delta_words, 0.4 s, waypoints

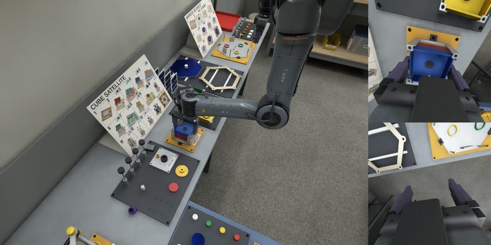R 447 647 1225, 0 100 0, 43 0 90, 94. L 8 799 647, 0 100 0, 90 0 -43, 94. Base. Camera 862, 0 76 65, 100 0 0

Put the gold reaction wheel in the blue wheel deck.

L up 17 away 1 tipaway 0
